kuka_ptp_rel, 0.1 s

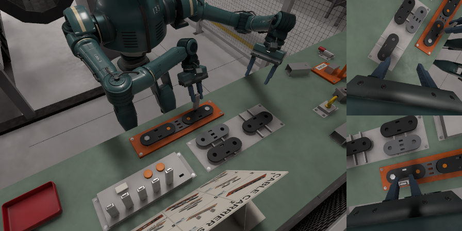R joints 82 -1 -89 105 -121 99 104, 378 93 114, 41 1 -91, 0 -100 -1, 25. L joints 51 59 -29 100 -90 101 -38, 467 315 188, 13 -36 -92, -94 -34 0, 70. Torso joints 408. Base. Camera 861 -312 746, -55 33 -77, 52 85 -1

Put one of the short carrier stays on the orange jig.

R: PTP_REL {A1 -0.10, A2 -0.06, A3 -0.15, A4 -0.23, A5 -0.15, A6 -0.19, A7 -0.08}
R: GRIP(14.3)
